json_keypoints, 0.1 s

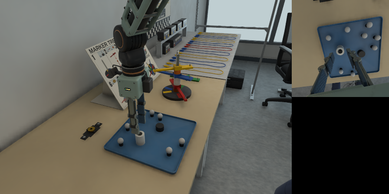R 532 105 91, 0 -1 -100, 30 -95 1, 45. Base. Camera 188 477 491, 54 -66 -51, -79 -61 -5
{"arm": {"points": [532.1, 105.8, 211.2, 522.5, 136.2, 91.0, 542.1, 74.1, 91.4]}, "base": [0.0, 0.0, 0.000]}

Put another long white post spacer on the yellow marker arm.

{"arm": {"points": [531.2, 106.1, 202.9, 521.7, 136.8, 82.8, 541.3, 74.8, 83.0]}, "base": [-0.2, -0.2, 0.000]}
